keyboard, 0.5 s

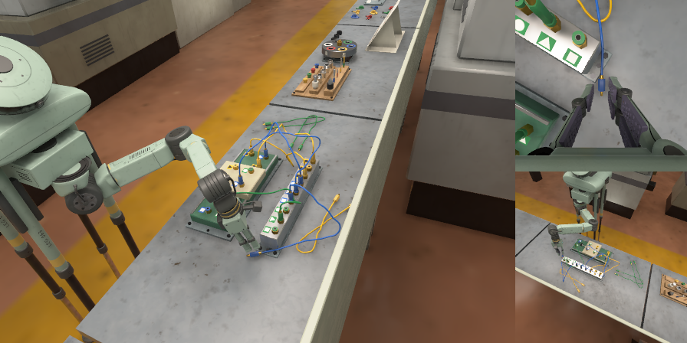R -98 819 680, 27 96 4, 10 1 -99, 24. Base. Camera 893, -6 63 77, 100 9 0

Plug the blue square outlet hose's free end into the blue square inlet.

> f19 s2 l1 x3
